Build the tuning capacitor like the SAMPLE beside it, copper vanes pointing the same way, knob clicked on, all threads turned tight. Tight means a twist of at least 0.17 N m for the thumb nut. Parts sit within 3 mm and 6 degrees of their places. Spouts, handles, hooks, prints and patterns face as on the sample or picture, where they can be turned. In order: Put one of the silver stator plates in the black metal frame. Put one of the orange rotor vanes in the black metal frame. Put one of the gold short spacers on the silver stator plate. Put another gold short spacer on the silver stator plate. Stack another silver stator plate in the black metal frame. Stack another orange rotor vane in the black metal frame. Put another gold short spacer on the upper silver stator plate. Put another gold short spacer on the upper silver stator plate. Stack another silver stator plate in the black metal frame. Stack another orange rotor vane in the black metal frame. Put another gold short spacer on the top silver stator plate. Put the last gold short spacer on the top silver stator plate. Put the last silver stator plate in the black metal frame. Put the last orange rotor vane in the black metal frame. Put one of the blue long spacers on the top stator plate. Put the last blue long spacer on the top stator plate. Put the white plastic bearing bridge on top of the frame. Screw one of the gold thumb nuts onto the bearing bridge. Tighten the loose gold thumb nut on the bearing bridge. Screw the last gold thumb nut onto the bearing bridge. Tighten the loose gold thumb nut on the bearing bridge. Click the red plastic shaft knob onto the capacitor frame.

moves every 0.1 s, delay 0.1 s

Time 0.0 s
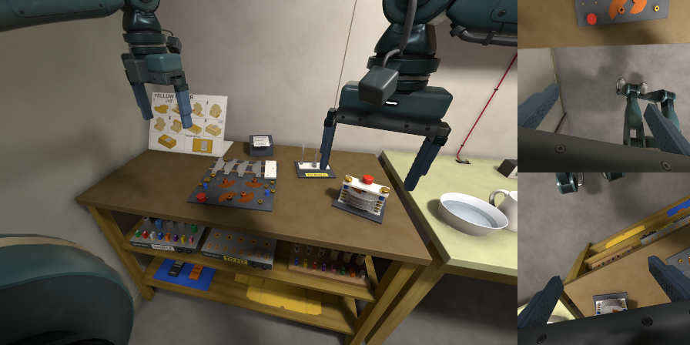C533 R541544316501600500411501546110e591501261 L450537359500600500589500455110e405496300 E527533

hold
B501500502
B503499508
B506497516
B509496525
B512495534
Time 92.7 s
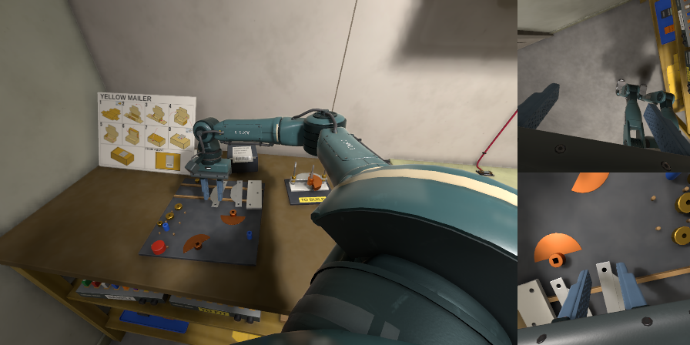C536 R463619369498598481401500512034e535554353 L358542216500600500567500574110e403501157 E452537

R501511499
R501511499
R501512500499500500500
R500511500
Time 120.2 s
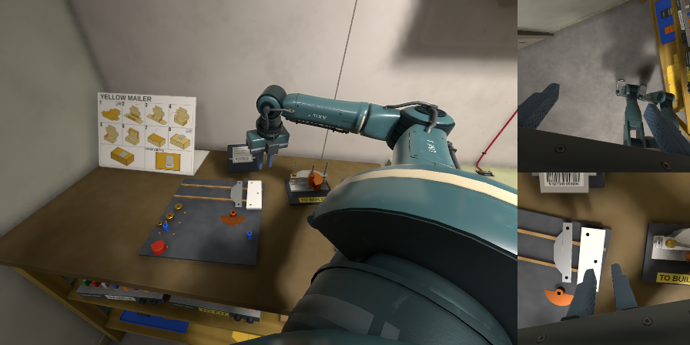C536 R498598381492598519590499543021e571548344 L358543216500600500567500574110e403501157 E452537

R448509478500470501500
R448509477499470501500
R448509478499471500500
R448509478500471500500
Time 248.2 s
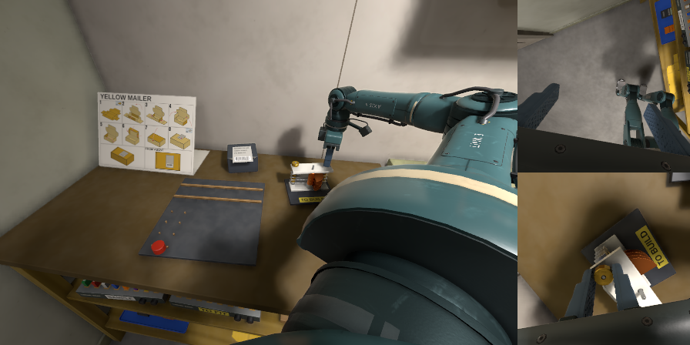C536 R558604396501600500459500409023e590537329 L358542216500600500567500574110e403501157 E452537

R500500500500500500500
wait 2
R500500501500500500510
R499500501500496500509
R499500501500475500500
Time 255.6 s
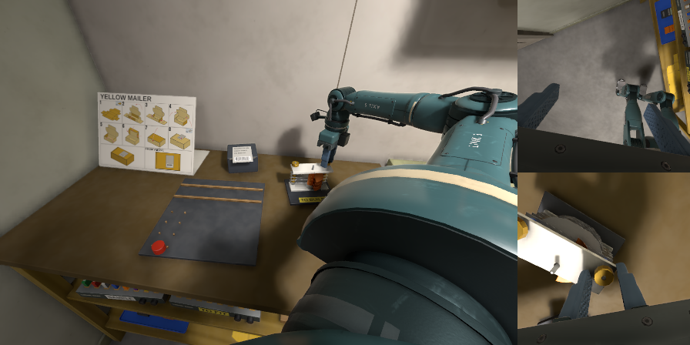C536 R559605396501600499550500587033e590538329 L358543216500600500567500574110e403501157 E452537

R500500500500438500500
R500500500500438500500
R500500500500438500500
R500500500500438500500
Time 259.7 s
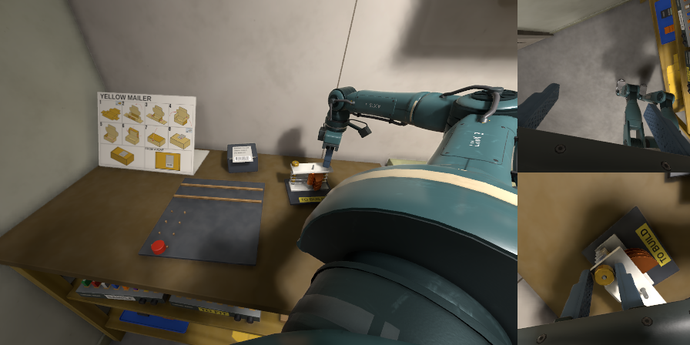C536 R559605397501600500465500406032e589537329 L358542216500600500567500574110e403501157 E452537

R500500500500440500500
R500499499500438500500
R500500499500438500500e501503500
R500500500500438500500
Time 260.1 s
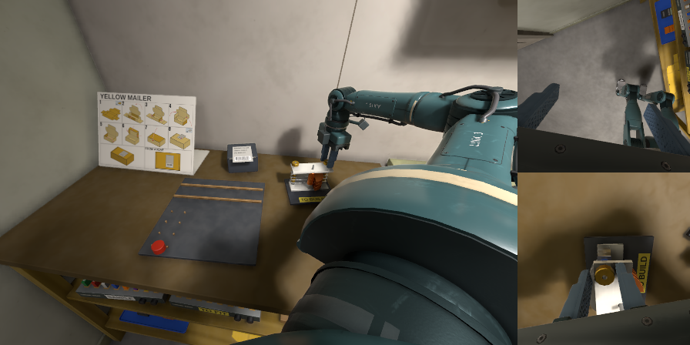C536 R558605396501600500547500412032e590537329 L358542216500600500567500574110e403501157 E452537

R500500500500438500500
R501500500500438500500
R500500500500438500500
R500500500500438500500
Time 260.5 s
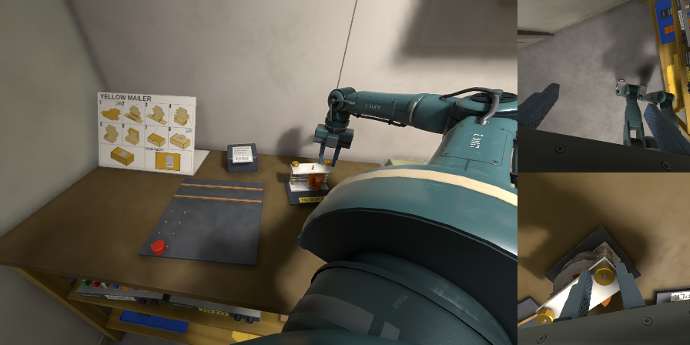C536 R558605397500600500598500481032e590537329 L358542216500600500567500574110e403501157 E452537

R500500500500438500500
R500500500500438500500
R500500500500438500500
R500499500500438500500e501502499
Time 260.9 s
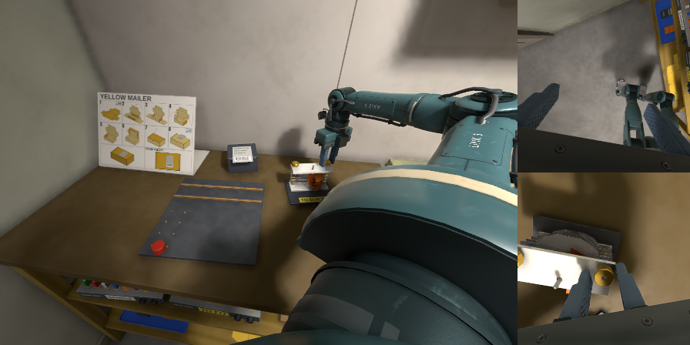C536 R558605396501600500576500565032e589537329 L358542216500600500567500574110e403501157 E452537

R500499500500438500500
R500500500500437500500
R500501500500438500500
R500500500500438501500
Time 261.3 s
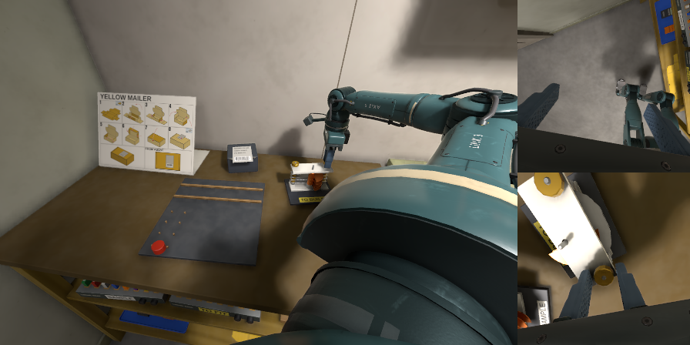C536 R558605396501600500496500600032e590538329 L358542216500600500567500574110e403501157 E452537

R500500500500438500500
R501500500500438500500
R500500500500438500500e500503501
R500500500500442500481
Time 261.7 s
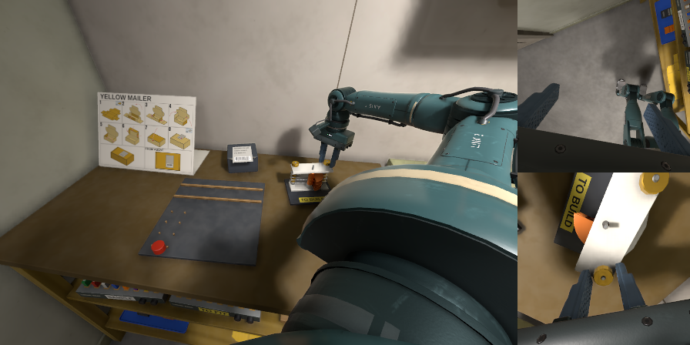C536 R558605396501600500419501559032e590538329 L358542216500600500567500574110e403501157 E452537

R500500500500463500500
R500500500500485500500
hold
R500500500500503500500
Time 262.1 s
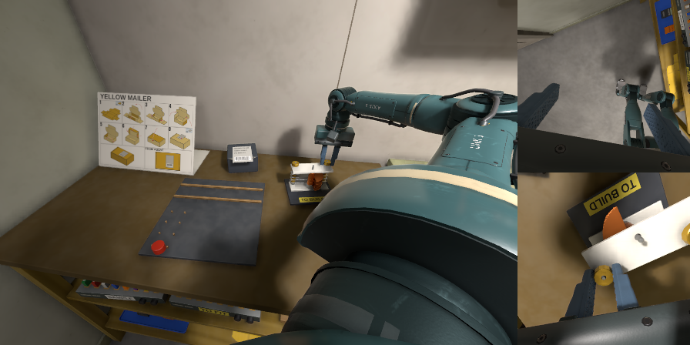C536 R558605396501600500402501518023e590538329 L358542216500600500567500574110e403501157 E452537

R500501500500518500500
R500503500500533500500
R500505500500541500500
R500507500500543500500
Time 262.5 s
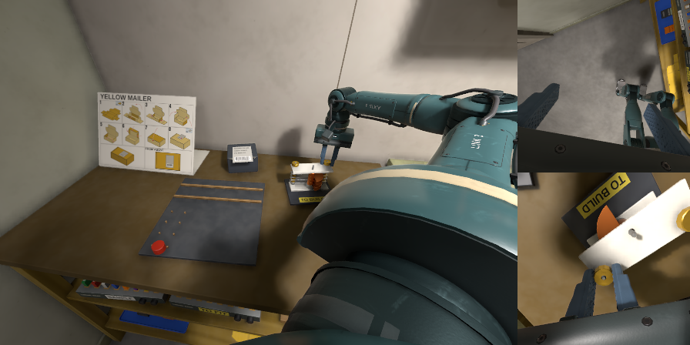C536 R558605396501600500412501548023e590538329 L358542216500600500567500574110e403501157 E452537

R500509500500543500500
R500511500500543500500
R500511500499543500500
R500511500499542500500
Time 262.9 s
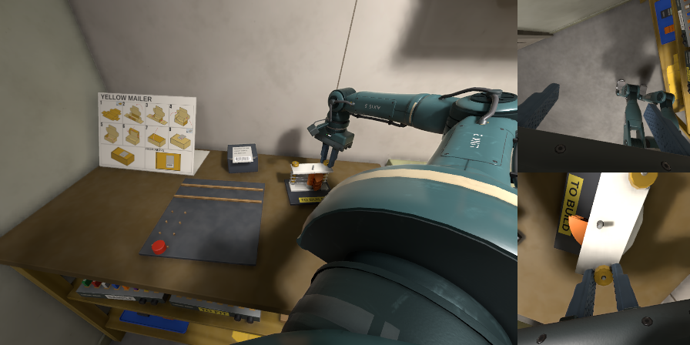C536 R559605397501600501457500590023e590537329 L358543216500600500567500574110e403501157 E452537

R500511500499542500500e500505501
R500511500499543500500
R500511500499543500500
R500511500499542500500
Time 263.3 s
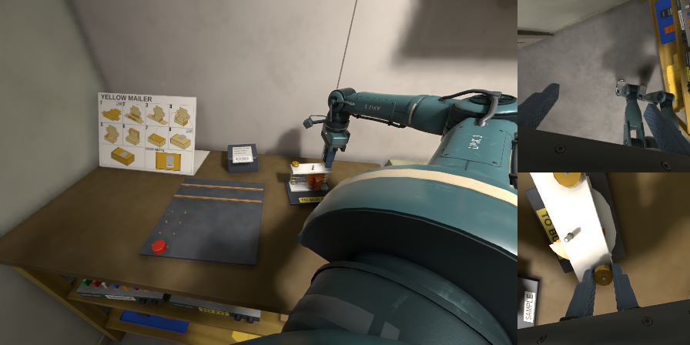C536 R559605397501600500517500599023e590538330 L358543216500600500567500574110e403501158 E452537

R500511500499542500500
R500511500499543500500
R500511500499543500500
R500511500499542500500
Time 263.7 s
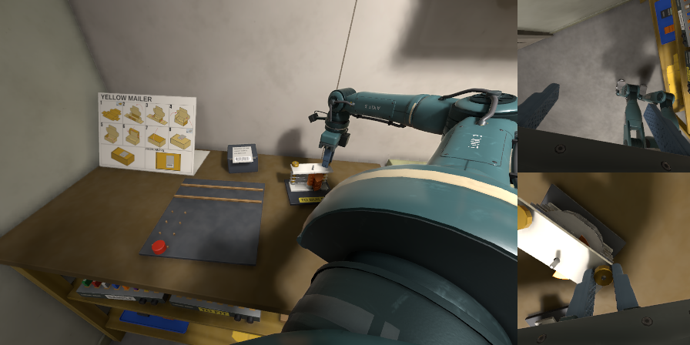C536 R559605397501600500571499571023e590538330 L358543216500600500567500574110e403501158 E452537

R500511500499543500500
R500511500499543500500
R500511500499543500500
R500511500499542500500
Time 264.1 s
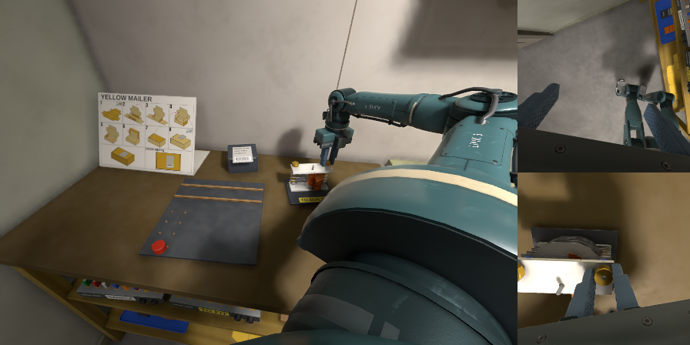C536 R559605397501600500599499517023e590537330 L358543216500600500567500574110e403501158 E452537

R500511500499542500500
R500511500499543500500e500505501
R500511500499543500500
R500511500499543500500
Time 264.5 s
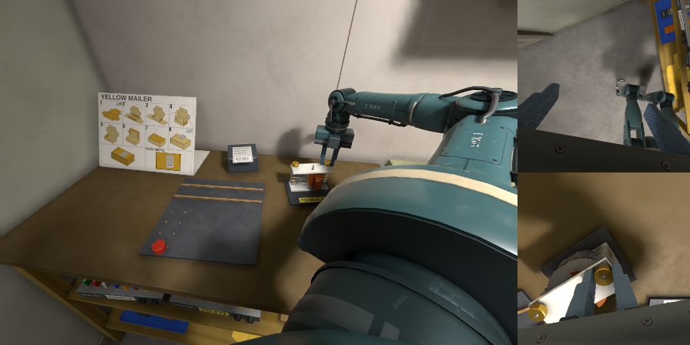C536 R559605397501600501590500456023e590538329 L358543216500600500567500574110e403501158 E452537

R500511500499542500500
R500511500499542500500
R500511500499542500500
R500511500499541500500
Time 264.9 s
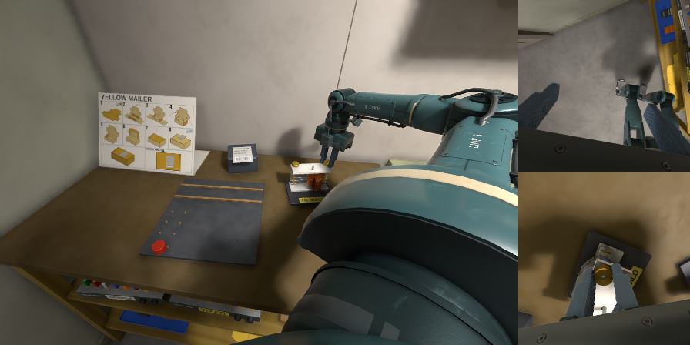C536 R559605397501600501549500413023e590538330 L358543216500600500567500574110e403501158 E452537

R500511500499532500500
R500510500499521500500
R500502501500498500500
hold
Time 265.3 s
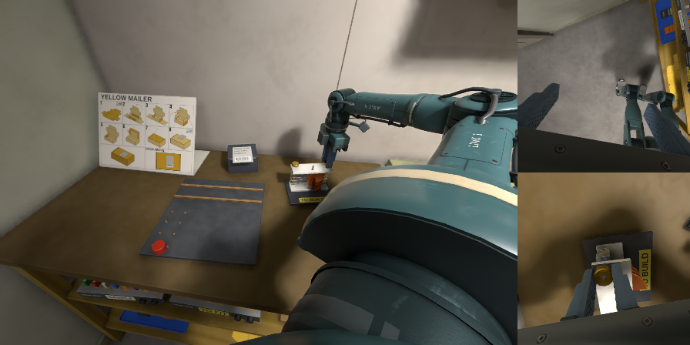C536 R559605397501600500512500401022e590537329 L358543216500600500567500574110e403501157 E452537

hold
hold
hold
R500504501
R500507501
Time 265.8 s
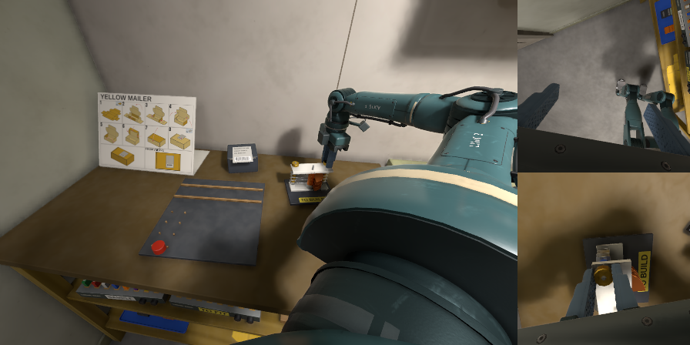C536 R559605397501600500520500402022e590537329 L358542216500600500567500574110e403501157 E452537

R500510501
R500513501500501500500
R500513501500507500500
R501512501499513500500
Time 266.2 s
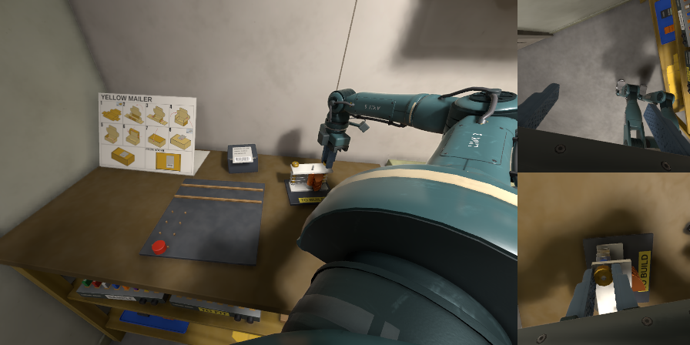C536 R559605397501600501516501401022e590537330 L358543216500600500567500574110e403501158 E452537

R501512501499516500500
R501511500499516500500
R500511501499511500500
hold
